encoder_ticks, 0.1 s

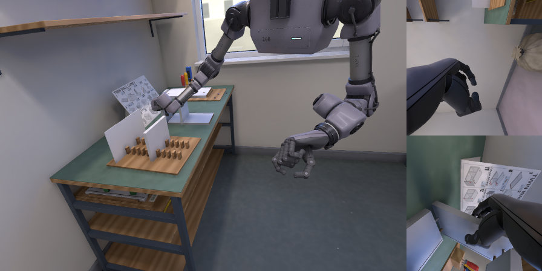R joints -13 44 65 -17 -76 40, 174 -770 911, -77 -44 -46, 54 -84 -11, 37, tips 15 21 124, 23 73 125, 5 73 125, -13 73 121, -34 74 110. L joints -15 9 128 34 -45 -81, 479 245 1026, 80 20 -57, -38 90 -21, 6, tips 16 -31 108, 22 -62 110, 5 -43 74, -11 -40 66, -27 -38 59. Torso joints 577. Base. Camera 939 439 1417, -59 -66 -47, -70 71 -11
1896,2543,2782,1855,1180,2506,37,15,21,124,23,73,125,5,73,125,-13,73,121,-34,74,110,1875,2148,3500,2431,1538,1125,6,16,-31,108,22,-62,110,5,-43,74,-11,-40,66,-27,-38,59,577,0,0,2048

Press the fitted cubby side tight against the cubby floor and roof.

1896,2543,2783,1855,1180,2506,37,15,21,124,23,74,125,5,73,125,-13,73,121,-34,74,109,1875,2148,3500,2431,1538,1125,7,16,-31,108,22,-62,110,5,-43,74,-11,-40,66,-27,-38,59,577,0,0,2048
